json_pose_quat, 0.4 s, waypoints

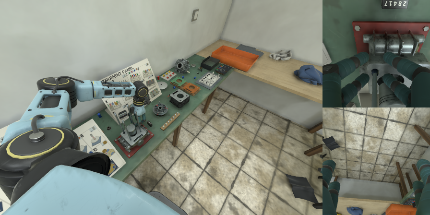R 419 -340 1137, 34 0 -94, 0 100 0, 112, tips 19 -66 131, 19 66 131, -19 66 131, -19 -66 131. L 389 379 870, -29 5 -96, -21 -98 1, 19, tips 19 18 131, 19 -18 131, -19 -18 131, -19 18 131. Base. Head 31 49. Camera 120 41 1463, 56 34 -75, 52 -85 0
{"right": {"position": [0.419, -0.340, 1.137], "rotation": [0.172, 0.001, 0.985, 0.001], "gripper": 0.112, "thumb": [0.019, -0.066, 0.131], "index": [0.019, 0.066, 0.131], "middle": [-0.019, 0.066, 0.131], "ring": [-0.019, -0.066, 0.131]}, "left": {"position": [0.389, 0.379, 0.870], "rotation": [0.012, -0.984, 0.103, 0.147], "gripper": 0.019, "thumb": [0.019, 0.018, 0.131], "index": [0.019, -0.018, 0.131], "middle": [-0.019, -0.018, 0.131], "ring": [-0.019, 0.018, 0.131]}, "base": [0.000, 0.000, 0.000], "head": [0.548, 0.850]}

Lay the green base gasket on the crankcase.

{"right": {"rotation": [0.172, 0.001, 0.985, 0.002]}, "left": {"position": [0.390, 0.380, 1.027], "gripper": 0.020, "ring": [-0.019, 0.019, 0.132]}}
